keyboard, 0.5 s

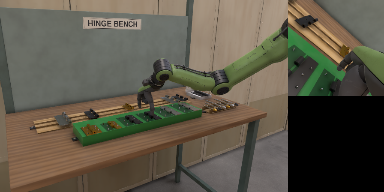R 15 355 962, 5 100 5, -55 -1 83, 58, tips 15 -2 124, 15 97 125, 6 44 74, -10 40 66. Base. Camera 431, 1 29 96, 100 -2 0

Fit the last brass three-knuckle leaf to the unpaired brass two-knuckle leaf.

> a73 r9 w22 k1 q8 j1
